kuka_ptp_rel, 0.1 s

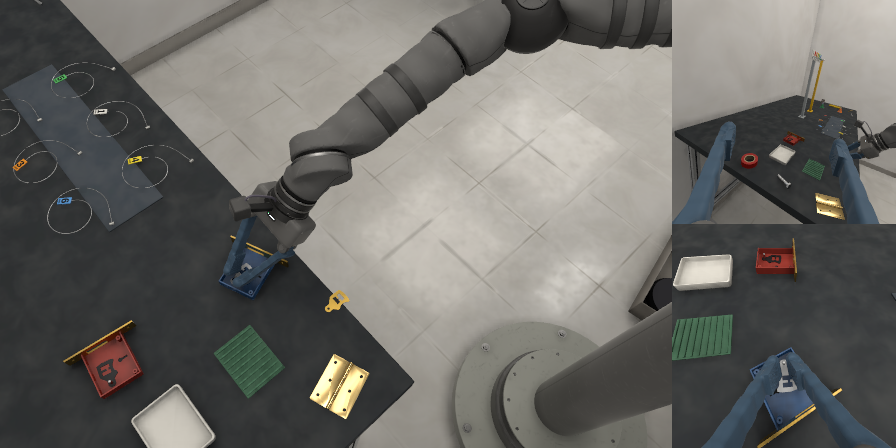R joints 80 9 -112 49 -89 29 -19, 778 6 24, 50 42 -76, 74 -66 12, 8. L joints 36 99 -67 137 118 42 119, 506 362 274, 97 -24 -7, -24 -97 -1, 124. Camera 582 325 799, 6 -48 -87, -99 -12 0

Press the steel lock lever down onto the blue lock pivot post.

R: PTP_REL {A1 -0.84, A2 0.07, A3 1.98, A4 -1.40, A5 2.32, A6 1.46, A7 -3.94}
R: GRIP(9.2)
